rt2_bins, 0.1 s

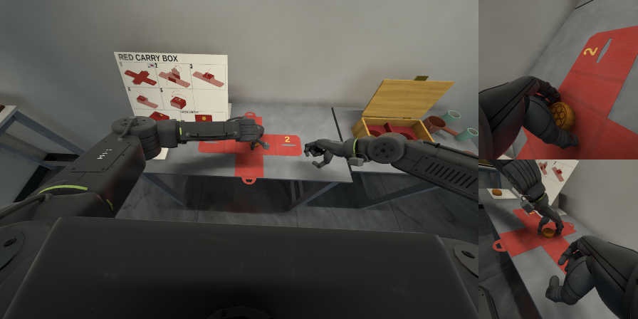R 383 -228 892, -21 37 -90, 87 50 0, 12, tips 14 22 91, 14 57 92, 5 36 62, -8 34 56, -18 33 50. L 517 -56 799, 0 0 -100, -91 42 0, 66, tips 13 0 104, 18 -79 106, 4 -78 105, -10 -78 103, -23 -79 90. Base. Camera 118 1 1377, 47 2 -88, 4 -100 0

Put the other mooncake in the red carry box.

0 128 128 128 128 128 128 218 128 128 128 128 128 128 128 128 128 128 128 128 128 128 128 128 128 130 128 128 128 43 128 128 128 128 128 128 128 128 128 128 128 128 128 128 128 128 128 128
